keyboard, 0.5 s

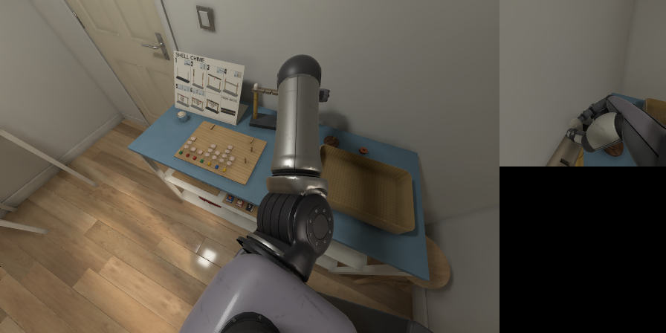R 314 469 683, 19 63 75, 98 -4 -21, 7, tips 17 26 104, 14 53 105, 5 37 54, -8 36 47. Base. Head -55 58. Camera 1493, 0 85 53, 100 0 0

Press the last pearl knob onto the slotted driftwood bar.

> r8 x7
